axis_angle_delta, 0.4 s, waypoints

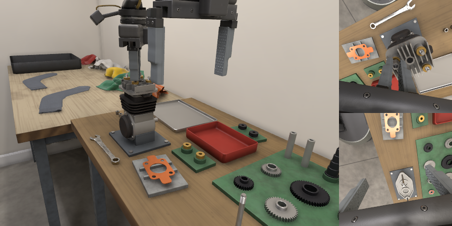R 442 -299 266, 0 0 -100, 100 6 0, 110. L 457 -33 203, 0 0 -100, 56 83 0, 12. Base. Camera 235 -590 339, 47 80 -37, 87 -49 3

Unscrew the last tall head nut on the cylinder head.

right position: 0.0 0.0 0.0; rotation: -0.46 -0.25 0.85 0.3
left position: 0.0 0.0 -0.1; rotation: 0.14 0.10 -0.99 0.2; gripper: 2.2
base: 0.0 0.0 0.0
